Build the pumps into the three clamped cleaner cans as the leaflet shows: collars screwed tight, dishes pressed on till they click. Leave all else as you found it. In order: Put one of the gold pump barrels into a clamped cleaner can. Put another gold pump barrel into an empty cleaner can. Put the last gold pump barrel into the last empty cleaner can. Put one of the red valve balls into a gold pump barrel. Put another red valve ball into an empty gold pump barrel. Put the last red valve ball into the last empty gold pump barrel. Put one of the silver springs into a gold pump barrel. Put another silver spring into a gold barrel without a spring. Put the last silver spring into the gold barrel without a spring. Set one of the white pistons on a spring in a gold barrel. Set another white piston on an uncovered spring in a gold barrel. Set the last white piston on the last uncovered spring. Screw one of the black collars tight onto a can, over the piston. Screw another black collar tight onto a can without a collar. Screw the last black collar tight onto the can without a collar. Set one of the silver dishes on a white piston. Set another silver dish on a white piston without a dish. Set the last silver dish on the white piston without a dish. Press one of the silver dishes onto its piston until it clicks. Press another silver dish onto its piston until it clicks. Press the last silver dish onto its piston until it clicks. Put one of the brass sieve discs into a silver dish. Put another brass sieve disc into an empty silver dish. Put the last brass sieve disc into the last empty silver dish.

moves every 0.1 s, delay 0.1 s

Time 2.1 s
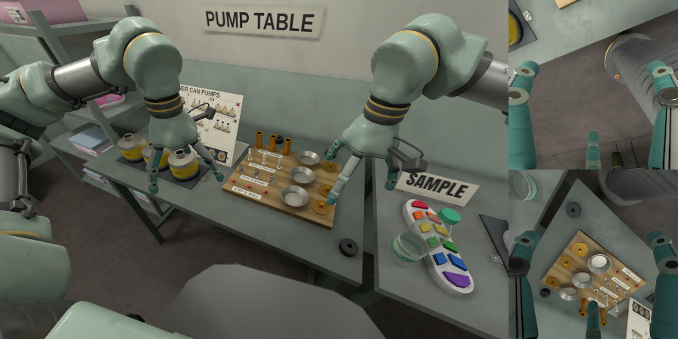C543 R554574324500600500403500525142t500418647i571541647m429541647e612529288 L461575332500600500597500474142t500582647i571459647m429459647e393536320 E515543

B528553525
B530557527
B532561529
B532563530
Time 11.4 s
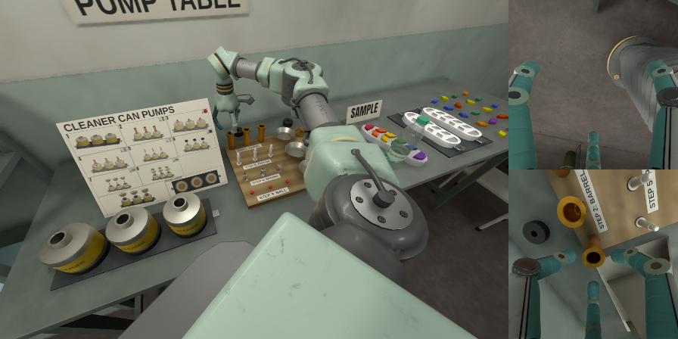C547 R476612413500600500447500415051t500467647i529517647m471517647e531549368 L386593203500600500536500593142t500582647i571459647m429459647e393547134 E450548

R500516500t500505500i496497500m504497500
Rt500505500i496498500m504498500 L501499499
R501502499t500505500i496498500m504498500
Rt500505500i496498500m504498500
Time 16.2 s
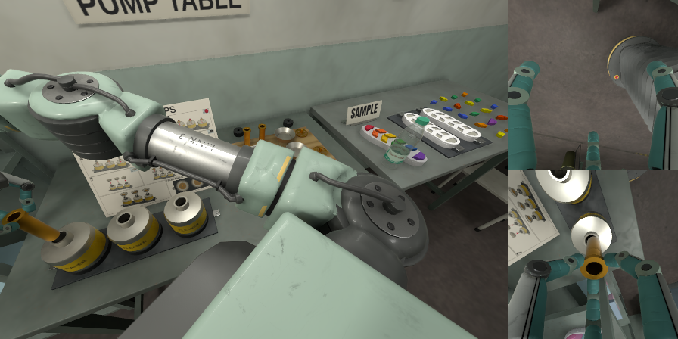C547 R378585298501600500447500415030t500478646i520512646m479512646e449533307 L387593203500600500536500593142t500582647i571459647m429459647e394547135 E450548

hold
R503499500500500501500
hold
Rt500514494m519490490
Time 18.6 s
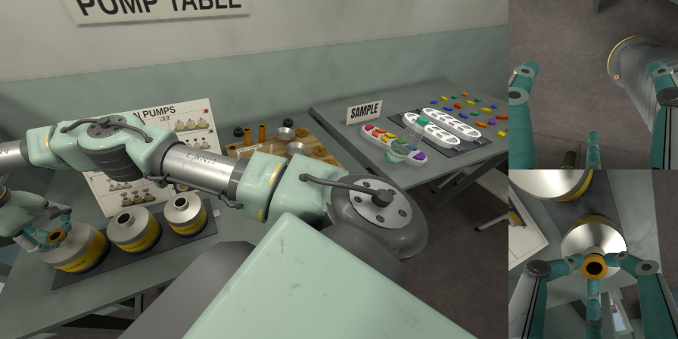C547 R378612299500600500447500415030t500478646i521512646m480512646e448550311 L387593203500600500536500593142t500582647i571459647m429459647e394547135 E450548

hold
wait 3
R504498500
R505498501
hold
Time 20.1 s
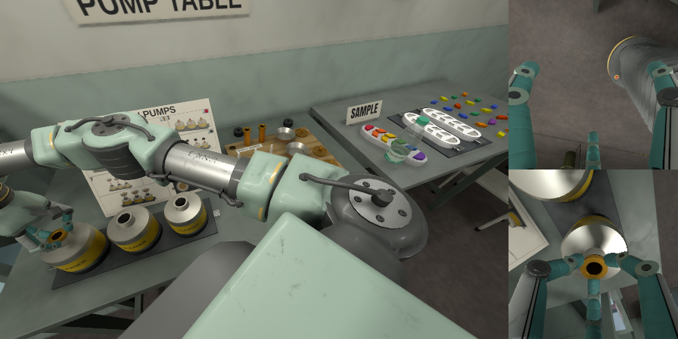C547 R378612299499600500447500415032t500477647i521513647m479513646e449550312 L387593203500600500536500593142t500582647i571459647m429459647e394547135 E450548

R503499500t500496499i503501499m498501499
Rt500492500i506503500m495502500
Rt500490500i509504500m491504500
Ri507503500
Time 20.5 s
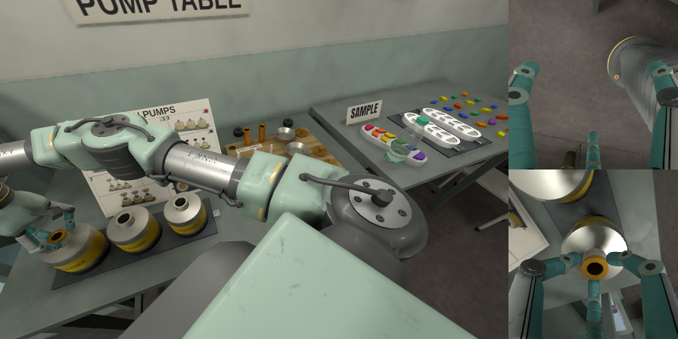C547 R378612299500600500447500415042t500472646i525515646m475515646e448550312 L387593203500600500536500593142t500582647i571459647m429459647e394547135 E450548

Rt500495500i504502500m496502500
hold
R503494500
R504485501
R510477505
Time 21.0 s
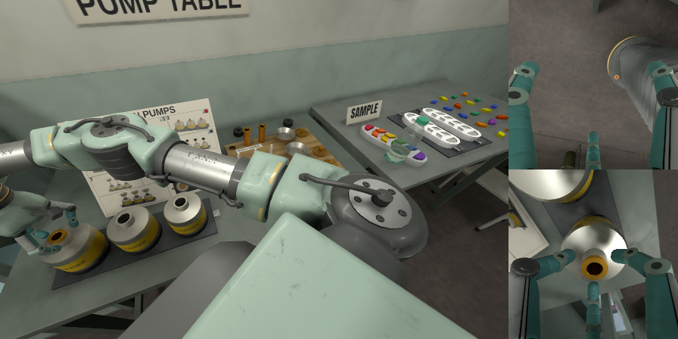C547 R378612299500600500447500415055t500465646i530518646m469518646e448550312 L387593203500600500536500593142t500582647i571459647m429459647e394547135 E450548

R523474513
R538477523e526490549
R551482531
R559487537
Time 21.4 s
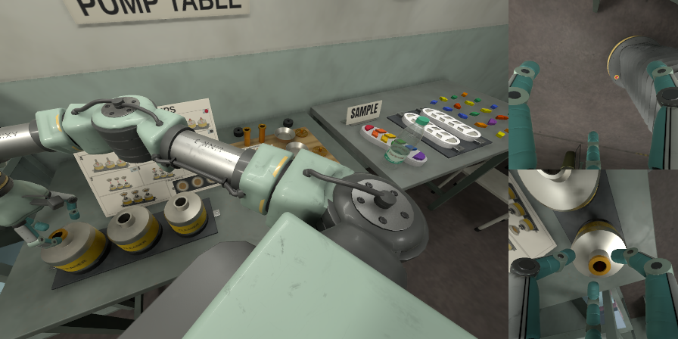C547 R384605303500600500447500415055t500465646i530518646m469518646e453545321 L387593203500600500536500593142t500582647i571459647m429459647e394547135 E450548

R562491538
R563493538
R563495537
R563496538
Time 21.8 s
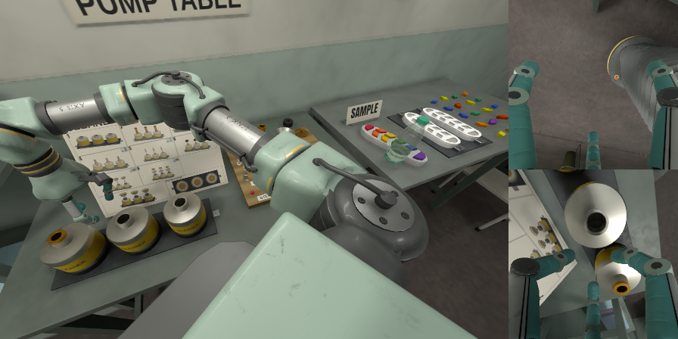C547 R402601315499600500447500415055t500465646i530518646m469518646e468544341 L387593203500600500536500593142t500582647i571459647m429459647e394547134 E450548

R563497538
R563498539
R563499539
R563500539
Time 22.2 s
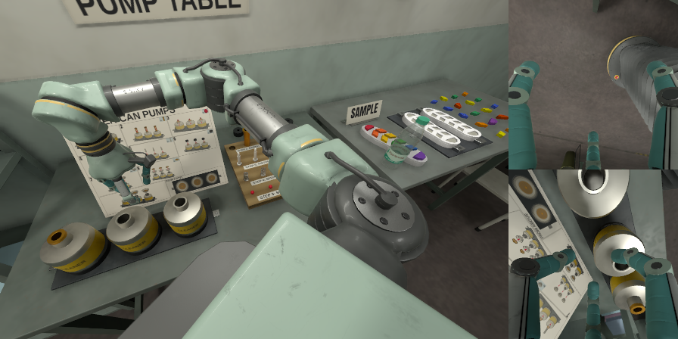C547 R423601327499600500447500415055t500465646i530518646m469518646e488544356 L387593203500600500536500593142t500582647i571459647m429459647e394547134 E450548

R562500539
R562500539
R561500540
R561500541
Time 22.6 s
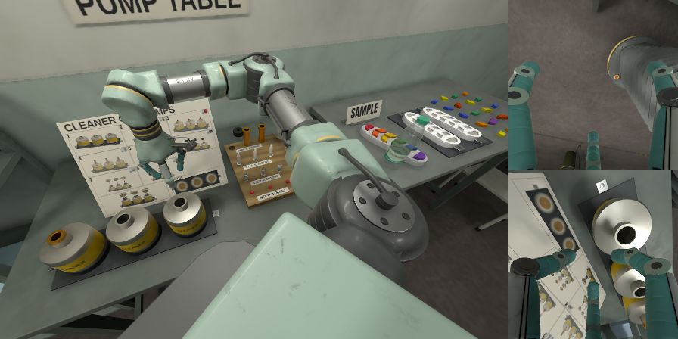C547 R443601340499600500447500415055t500465646i530518646m469518646e509544365 L386593203500600500536500593142t500582647i571459647m429459647e394547134 E450548

R560500542
R558500543
R557500545
R555500546
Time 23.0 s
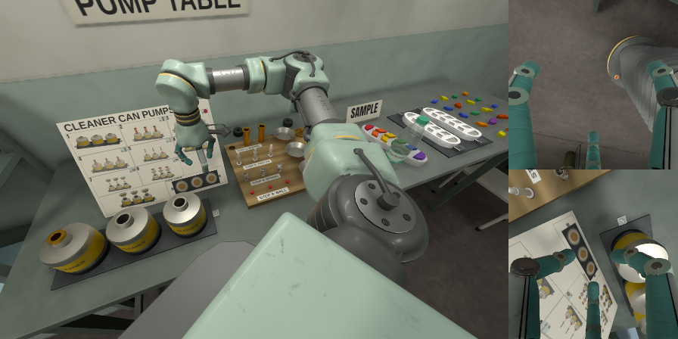C547 R462601354499600500447500415055t500465646i530518646m469518646e532544368 L386593203500600500536500593142t500582647i571459647m429459647e393547134 E450548

R554500549
R551500551
R548501554
R542500557
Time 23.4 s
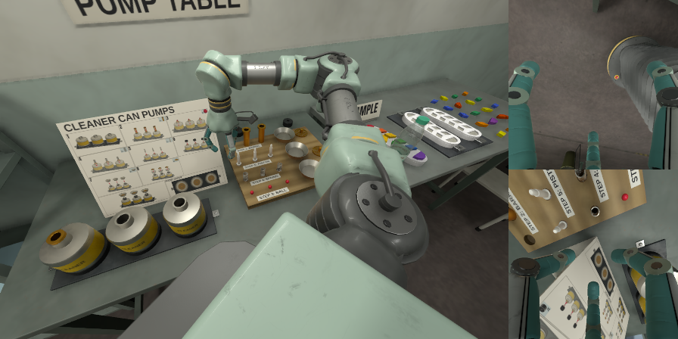C547 R480602371499600500447499415055t500465646i530518646m469518646e550545366 L386593203500600500536500593142t500582647i571459647m429459647e393547134 E450548

R534500561
R524500565
R514502568
R506505569
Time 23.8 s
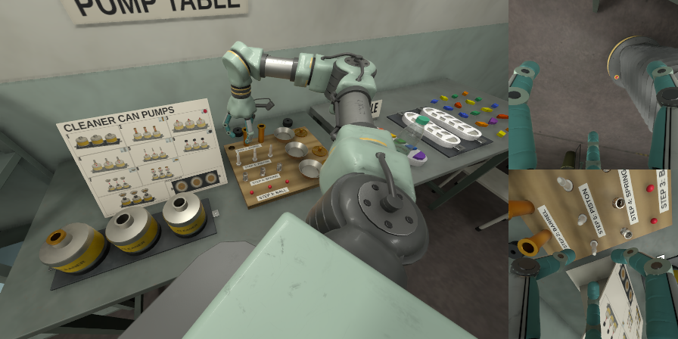C547 R491602391499600499447499415055t500465646i530518646m469518646e557545364 L386593203500600500536500593142t500582647i571459647m429459647e393547134 E450548

R501511567
R500517557
R500522540
R500521522
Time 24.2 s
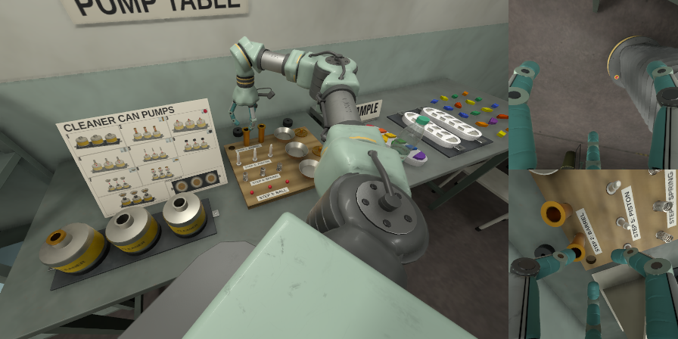C548 R493605413500600499447499415055t500465646i530518646m469518646e547546367 L386593203500600500536500593142t500582647i571459647m429459647e393547134 E450548

R500513509
R500505503
hold
hold
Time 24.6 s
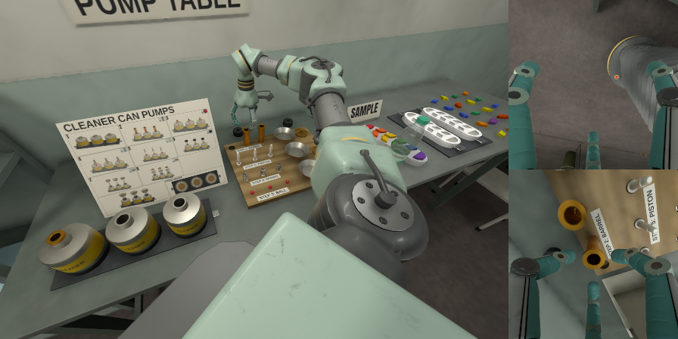C548 R493611419500600500447499415055t500465646i530518646m469518646e542548367 L386593203500600500536500593142t500582647i571459647m429459647e393547134 E450548

hold
hold
hold
R500498498
R499498497
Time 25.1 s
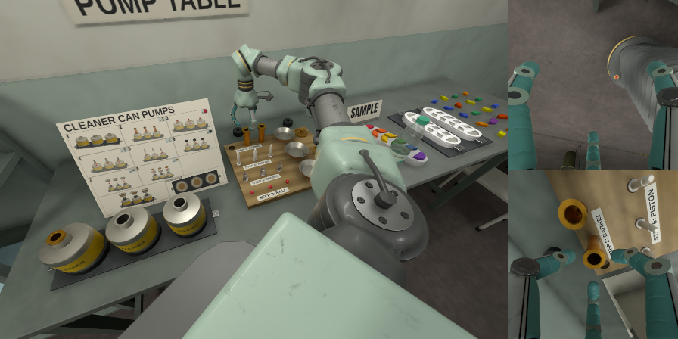C548 R493611419500600500447500415055t500465646i530518646m469518646e541548367 L386593203500600500536500593142t500582647i571459647m429459647e393547134 E450548

hold
R499499498
hold
hold
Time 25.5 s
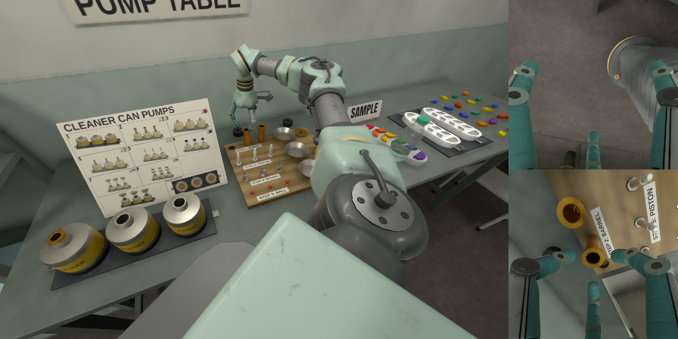C547 R492611419500600500447500415055t500465646i530518646m469518646e541548367 L386593203500600500536500593142t500582647i571459647m429459647e393547134 E450548

hold
R501509499t500505500i496498500m504498500
R500519499
R500522499i496498500m504498500
R500516499t500505500i496497500m504497500
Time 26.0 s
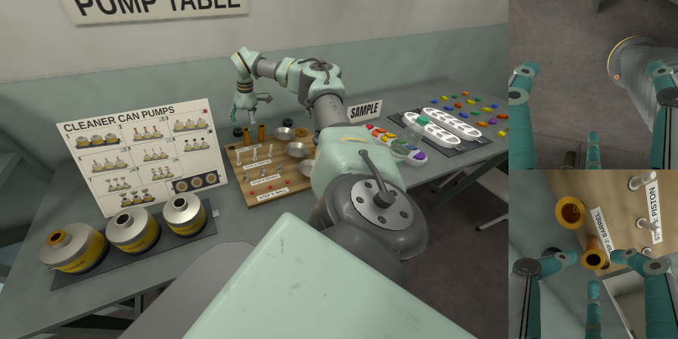C547 R492614419500600500447500415049t500468646i528517646m472517646e541550368 L386593203500600500536500593142t500582647i571459647m429459647e393547134 E450548

hold
Rt500504500i496498500m504497500
Rt500504500i496498500m504498500
Rt500504500i496498500m504498500
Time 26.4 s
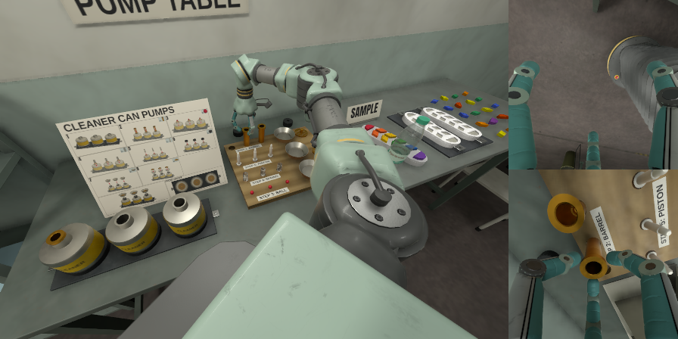C548 R492618419500600500447500415039t500473646i524514646m475514646e541552367 L386593203500600500536500593142t500582647i571459647m429459647e393547134 E450548

Rt500504500i496498500m504498500
Rt500499500i501500500m504498500
Rt500503498i496497498m504497498
Rt500509496i489493495m511493495
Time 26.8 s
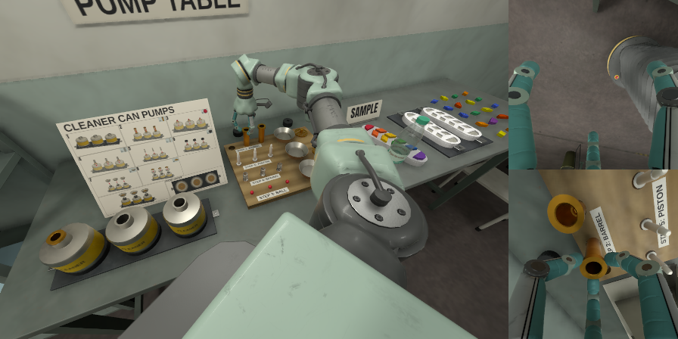C547 R492618419500600500447500415034t500475647i522513647m478513647e541552367 L386593203500600500536500593142t500582647i571459647m429459647e393547134 E450548

Rt500514494i483490492m515491492
R501497499t500511496i487493494m512494494
R501490499i487493494m512494494
R501481499i487492494
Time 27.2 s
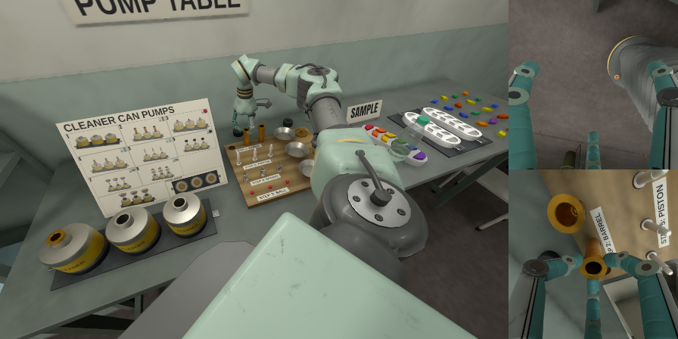C548 R492618419500600500447500415031t500477646i520512646m480511646e541552367 L386593203500600500536500593142t500582647i571459647m429459647e393547134 E450548

R500467497t500511496m513493494
R499456494
R496445485t500512495i485490492m515492493
R494440475t500514494i483489491m517491491
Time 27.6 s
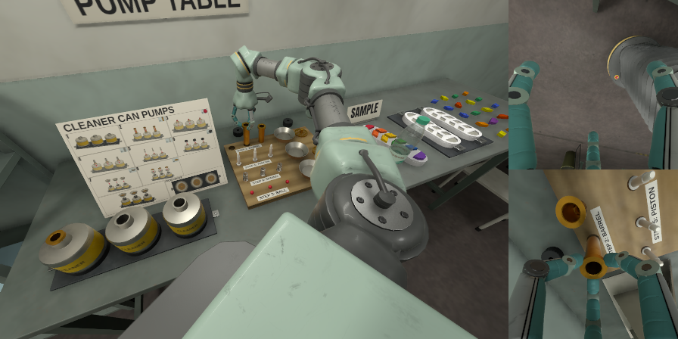C548 R492610418500600500447500415031t500477646i520512646m480512646e542548367 L386593203500600500536500593142t500582647i571459647m429459647e393547134 E450548

R490444461
R487452450e513478496
R484466441e512483496
R482477436
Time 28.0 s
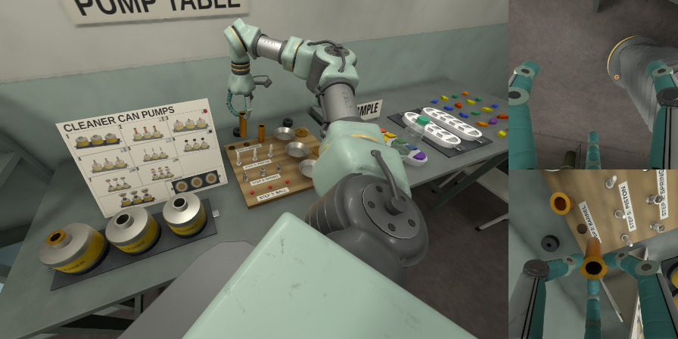C548 R489592408500600500447500415030t500477646i520512646m480512645e546540366 L386593203500600500536500593142t500582647i571459647m429459647e393547134 E450548

R480487433
R478492433
R475494436
R472495438
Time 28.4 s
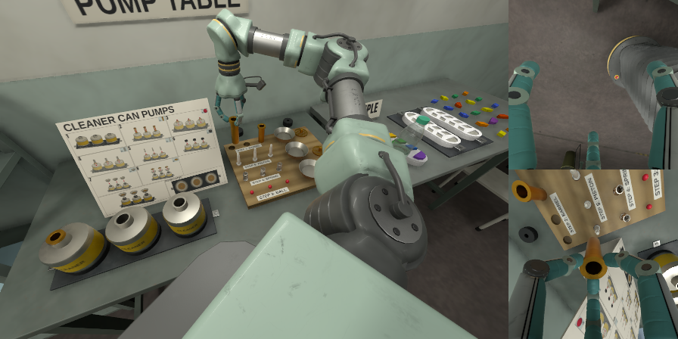C547 R482586387500600501447500415030t500477646i520512646m480512645e549537365 L386593203500600500536500593142t500582647i571459647m429459647e393547134 E450548

R467495440
R463495441
R459495443
R456495444
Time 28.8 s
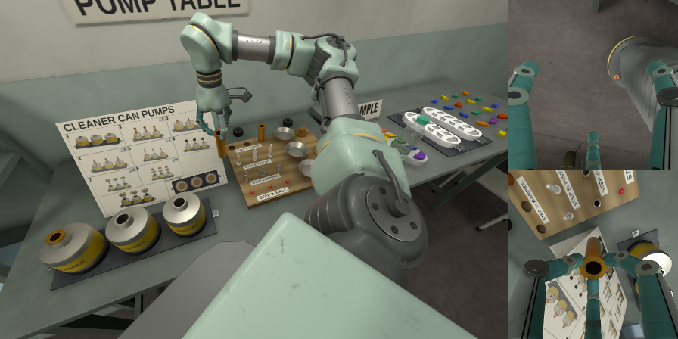C547 R472585367500600501447500415030t500477646i520512646m480512645e542536366 L386593203500600500536500593142t500582647i571459647m429459647e393547134 E450548

R454495445
R451495446
R449495449
R447495451
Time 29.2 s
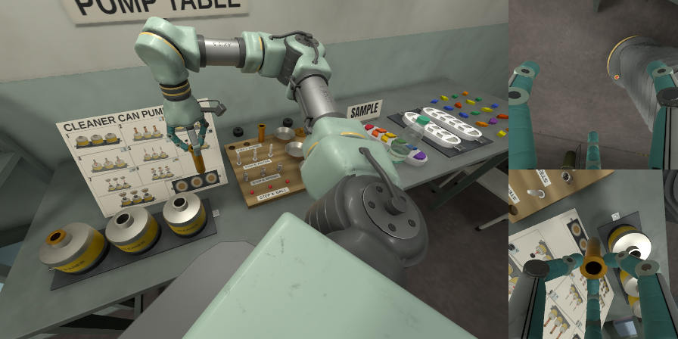C547 R457584349500600500447500415030t500477646i520512646m480512645e524535366 L386593203500600500536500593142t500582647i571459647m429459647e393547134 E450548

R447496452
R446496453
R446496453
R446497454
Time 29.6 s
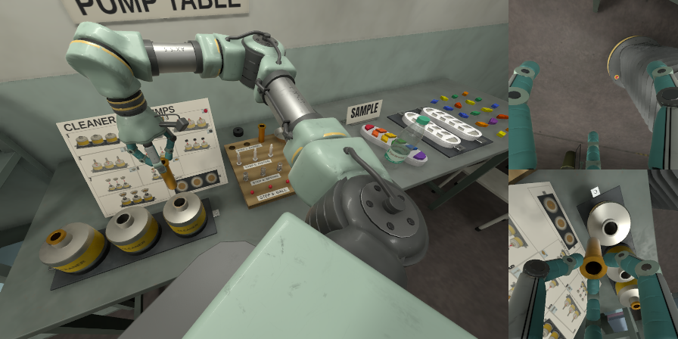C547 R439583333500600500447500415030t500477646i520512646m480512645e502534361 L386593203500600500536500593142t500582647i571459647m429459647e394547134 E450548

R447499455
R450501457
R459504464
R471506474
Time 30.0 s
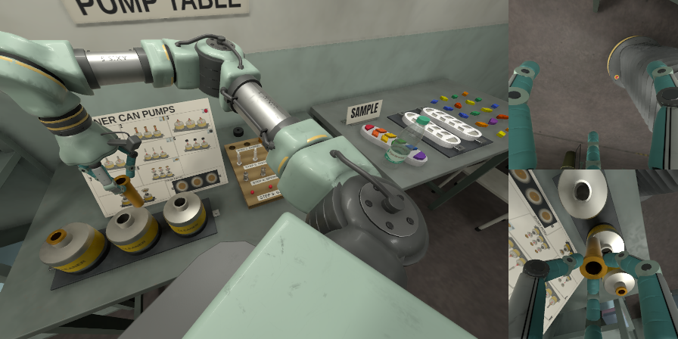C547 R420583318500600500447500415030t500477646i520512646m480512645e482534351 L387593203500600500536500593142t500582647i571459647m429459647e394547134 E450548

R484505486
R494502494
hold
hold
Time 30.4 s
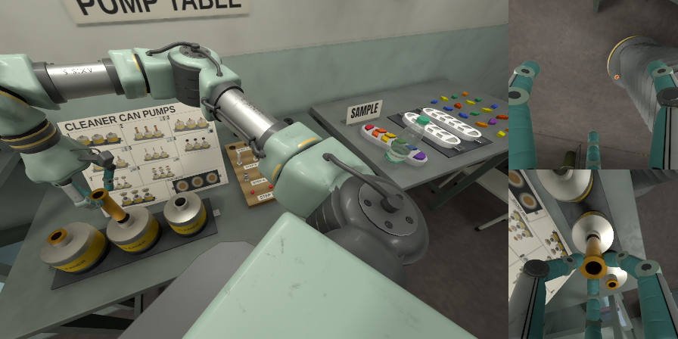C547 R412585312500600500447500415030t500477646i520512646m480512645e474535345 L387593203500600500536500593142t500582647i571459647m429459647e394547135 E450548

hold
hold
hold
hold
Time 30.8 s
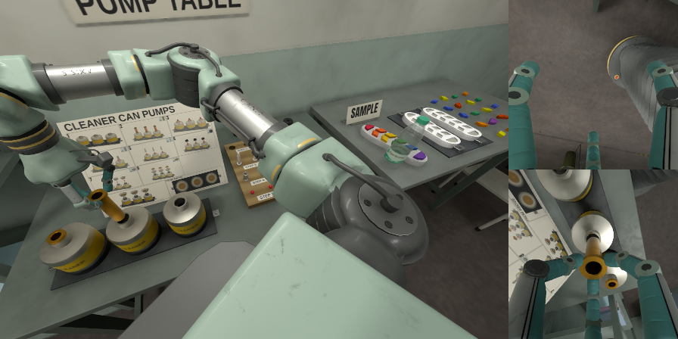C547 R412586311500600500447500415030t500477646i520512646m480512645e474535345 L387593203500600500536500593142t500582647i571459647m429459647e394547134 E450548

R503498501
hold
hold
hold
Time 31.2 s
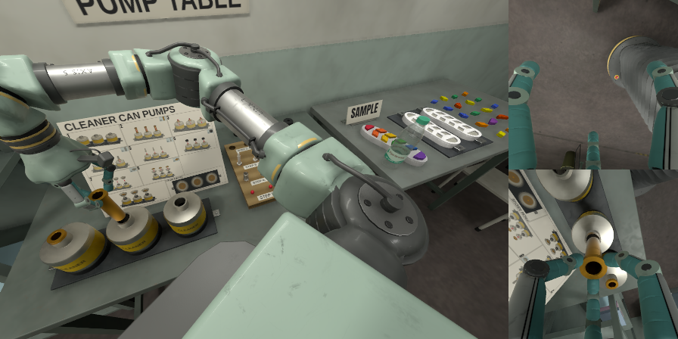C547 R412586311500600500447500415030t500477646i520512646m480512645e474535345 L387593203500600500536500593142t500582647i571459647m429459647e394547134 E450548

R502498500
hold
Ri482488491m516491493
R502500501500500499500
R501503501500500498500
R501506501
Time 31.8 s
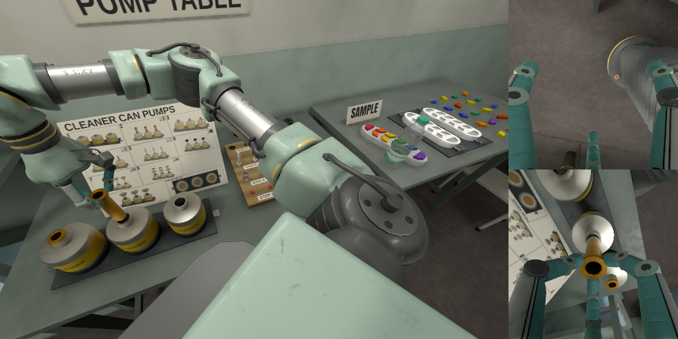C547 R412586312500600500447500415030t500477646i520512646m480511646e474535345 L387593203500600500536500593142t500582647i571459647m429459647e394547134 E450548

R501508500
R501513500500500499500
R501520500
R502527500
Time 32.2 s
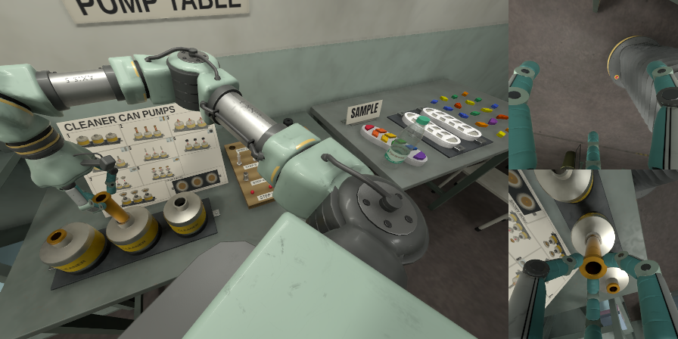C547 R412590312502600500447501415030t500477646i520511646m480511646e473537345 L387593203500600500536500593142t500582647i571459647m429459647e394547134 E450548

R502532500
R502535500
R502537500
R502535500
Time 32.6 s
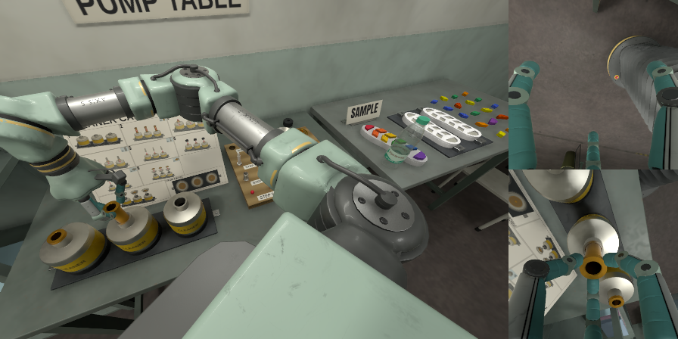C547 R412601312503600500447501415030t500477646i520511646m480511646e473544345 L387593203500600500536500593142t500582647i571459647m429459647e394547134 E450548

R502531500
R502522500
R502512500
hold
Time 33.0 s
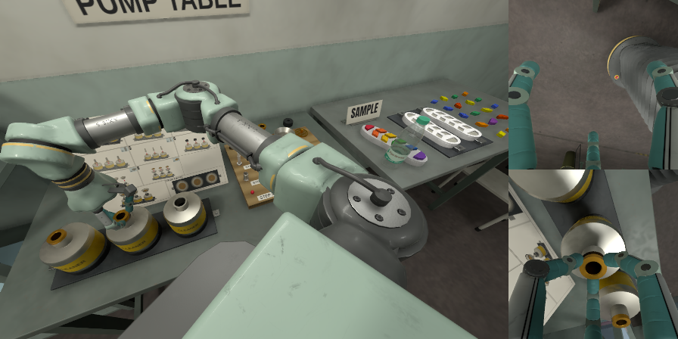C547 R412611312503600500447501415030t500477646i520512646m480511646e473551346 L387593203500600500536500593142t500582647i571459647m429459647e394547134 E450548

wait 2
Rt500511495i487491493m513493494
Rt500504498i495497498m504497498
Rt500499500i501500500m499500500
Rt500498500i502501500m498501500
Rt500497500i503501500m498502500
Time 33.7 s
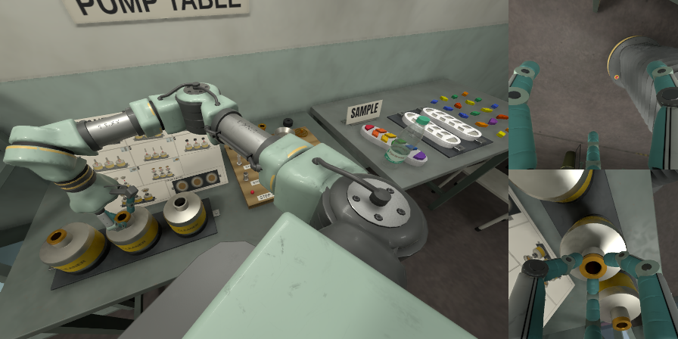C547 R412612312503600500447501415034t500475646i521512646m478512646e473552346 L387593203500600500536500593142t500582647i571459647m429459647e394547134 E450548

Rt500496500i503502500m497502500
Rt500491500i508505500m492505500
hold
hold
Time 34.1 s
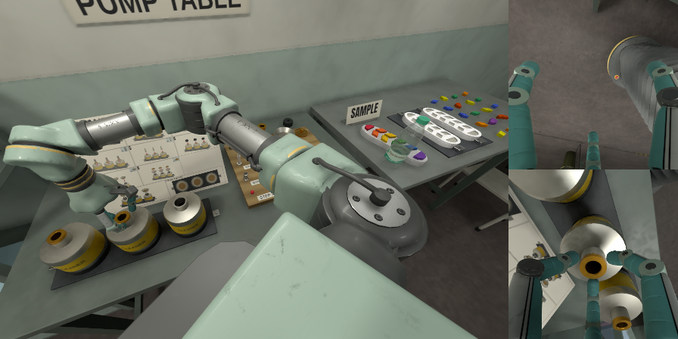C547 R412612312503600500447501415046t500469646i526515646m473515646e473552346 L387593203500600500536500593142t500582647i571459647m429459647e394547134 E450548

hold
R502498500
R502489501
R505480502
R515474510
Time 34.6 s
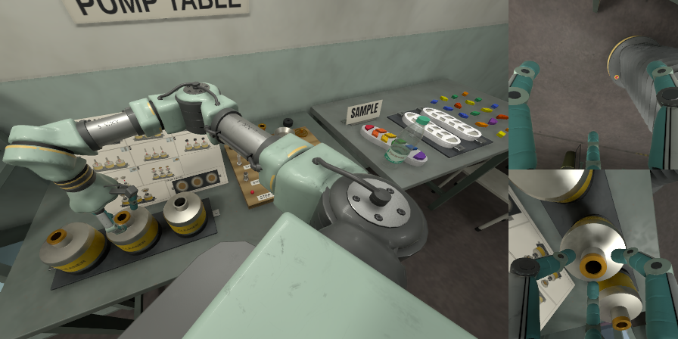C547 R412611312503600500447501415054t500465646i530518646m469517646e473552346 L387593203500600500536500593142t500582647i571459647m429459647e394547134 E450548

R527474519
R542479530
R551485537
R557492541
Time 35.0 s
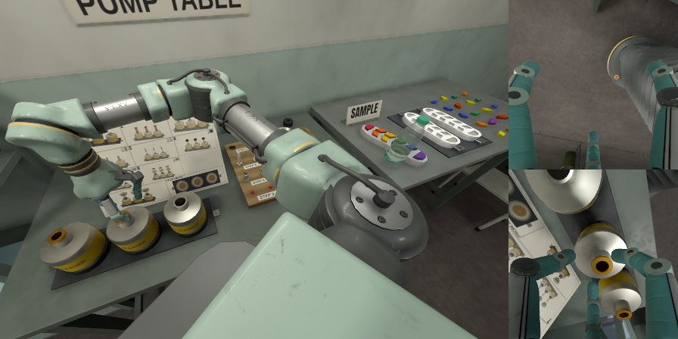C547 R419603317502600500447501415054t500465646i530518646m469517646e480546351 L387593203500600500536500593142t500582647i571459647m429459647e394547135 E450548

R558495542500500500500
R559498542
R559500542
R558502543500500500500
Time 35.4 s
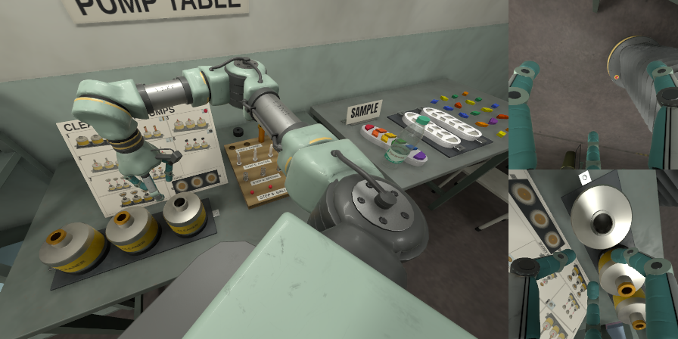C547 R437601330502600500447501415054t500465646i530518646m469517646e499545362 L387593203500600500536500593142t500582647i571459647m429459647e394547134 E450548

R558502543
R557502544
R557502545
R555503547500500500500
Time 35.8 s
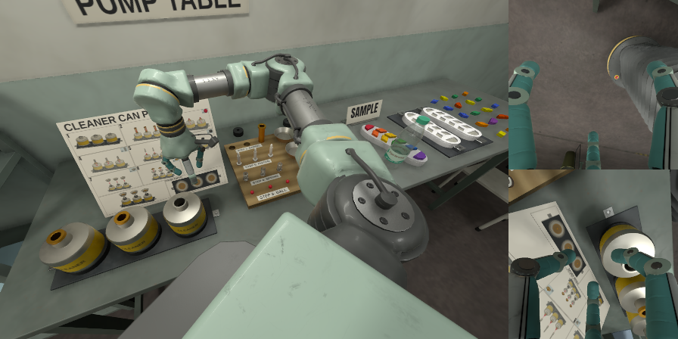C547 R456602345501600500447501415054t500465646i530518646m469517646e522545367 L386593203500600500536500593142t500582647i571459647m429459647e394547134 E450548

R554503548
R551503550
R549502551
R547503553
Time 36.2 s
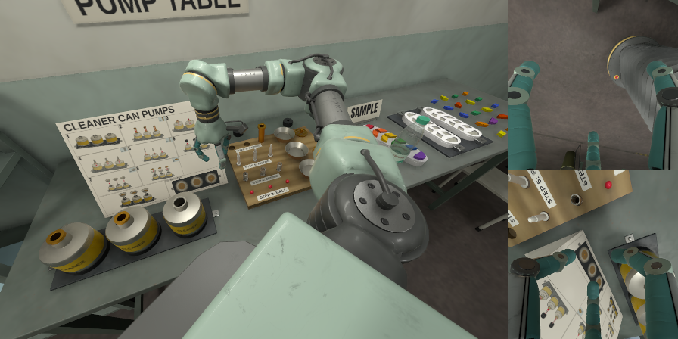C547 R473603361501600500447500415054t500465646i530518646m469517646e543546367 L386593203500600500536500593142t500582647i571459647m429459647e393547134 E450548

R545503555
R542503557
R539502559
R535502561501500501500
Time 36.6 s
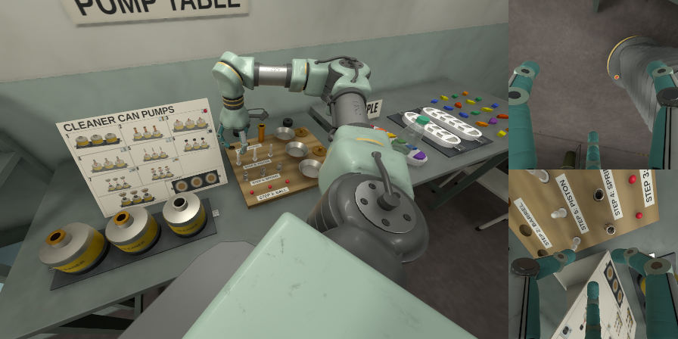C547 R488605379501600499447500415054t500465646i530518646m469517646e556547365 L386593203500600500536500593142t500582647i571459647m429459647e393547134 E450548

R532502562
R530503563
R528504564
R527505563
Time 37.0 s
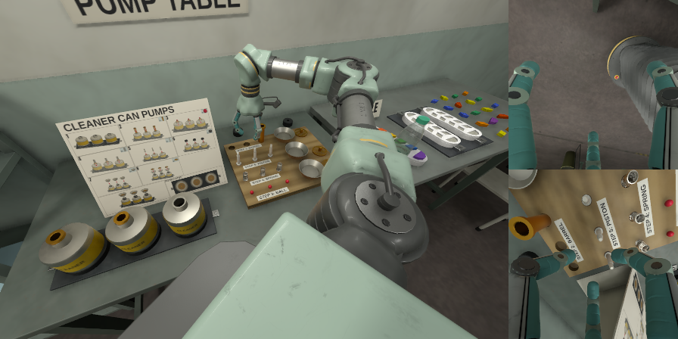C547 R499606400500600499447500415054t500465646i530518646m469517646e559547364 L386593203500600500536500593142t500582647i571459647m429459647e393547134 E450548

R526507560
R521510549
R515511535
R508508519
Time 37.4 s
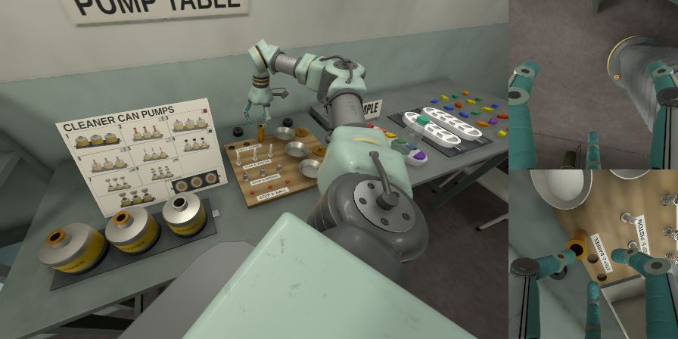C548 R507609420500600499447499415054t500465646i530518646m469517646e552548366 L386593203500600500536500593142t500582647i571459647m429459647e393547134 E450548

hold
hold
hold
hold
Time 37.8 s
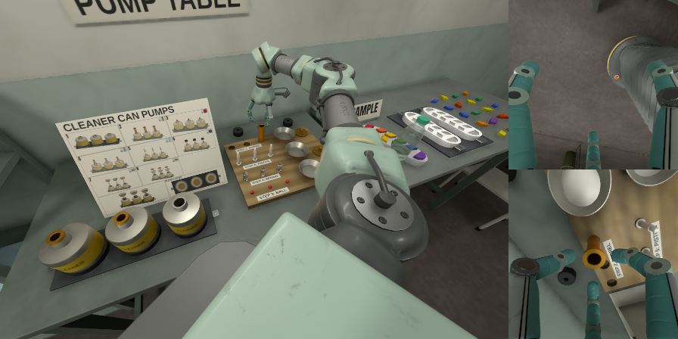C548 R510611425500600500447500415054t500465646i530518646m469517646e549549366 L386593203500600500536500593142t500582647i571459647m429459647e393547134 E450548

hold
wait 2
R499498498
hold
hold
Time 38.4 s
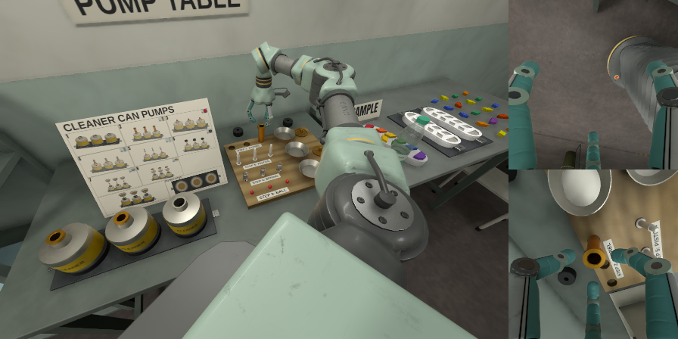C548 R509611425500600500447500415054t500465646i530518646m469517646e549549366 L386593203500600500536500593142t500582647i571459647m429459647e393547134 E450548

hold
hold
R500510498t500504500i496498500m504498500
R500520498
R500522498i496498500
